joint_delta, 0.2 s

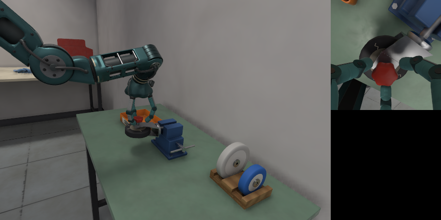R joints 2 36 65 40 -102 93, 569 51 150, 0 -1 -100, 6 -100 1, 47, tips 0 -32 153, 28 16 153, -27 16 153. Torso joints 826. Base. Camera 291 -561 446, 51 78 -36, 85 -52 6

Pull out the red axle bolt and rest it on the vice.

R494430624456636750499t500501500i499500500m501500500 B500500500
